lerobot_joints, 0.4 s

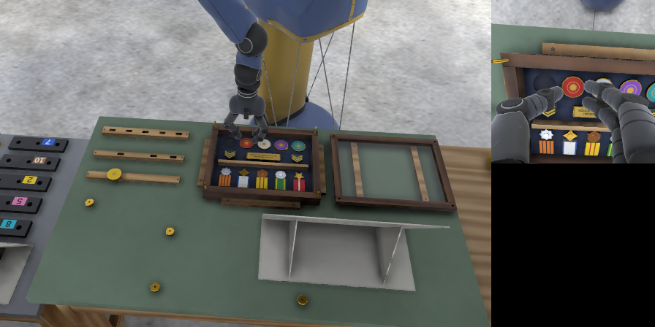R joints 6 122 -32 127 -52 12 70, 418 -653 63, 0 0 -100, 64 76 0, 33, tips 0 -28 176, 15 27 178, -15 27 178. Torso joints 632. Base. Camera 1185 -1227 1094, -51 38 -78, 59 81 1
{"j1.pos": 6.1, "j2.pos": 122.1, "j3.pos": -31.8, "j4.pos": 127.0, "j5.pos": -52.3, "j6.pos": 12.0, "j7.pos": 70.3, "grip.pos": 21, "thumb_x.pos": 0.0, "thumb_y.pos": -28.2, "thumb_z.pos": 176.5, "index_x.pos": 15.2, "index_y.pos": 26.9, "index_z.pos": 177.7, "middle_x.pos": -15.2, "middle_y.pos": 26.9, "middle_z.pos": 177.8, "t1.pos": 631.6, "forward.pos": 0.0, "left.pos": 0.0, "turn_left.pos": 0.0}

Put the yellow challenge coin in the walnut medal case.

{"j1.pos": 11.3, "j2.pos": 127.6, "j3.pos": -37.7, "j4.pos": 123.1, "j5.pos": -51.3, "j6.pos": 19.1, "j7.pos": 63.5, "grip.pos": 22, "thumb_x.pos": 0.0, "thumb_y.pos": -28.3, "thumb_z.pos": 176.2, "index_x.pos": 15.2, "index_y.pos": 26.9, "index_z.pos": 178.0, "middle_x.pos": -15.2, "middle_y.pos": 26.8, "middle_z.pos": 178.0, "t1.pos": 630.9, "forward.pos": 0.1, "left.pos": 0.0, "turn_left.pos": 0.0}
